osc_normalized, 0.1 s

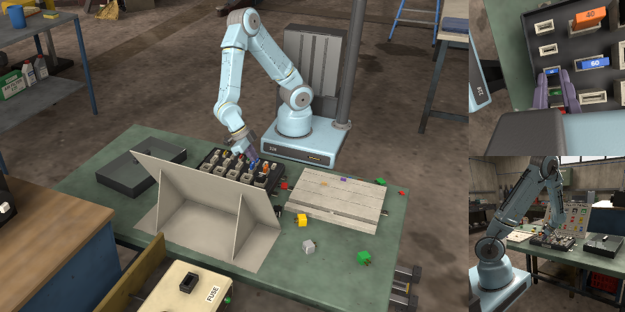R 447 -28 51, 0 56 -83, 100 0 0, 18. Base. Camera 1688 454 941, -76 -34 -56, -41 91 -1

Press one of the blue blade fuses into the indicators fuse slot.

[0.000, 0.000, 0.000, 0.000, 0.000, 0.000, 0.23, 0.000, 0.000, 0.000]
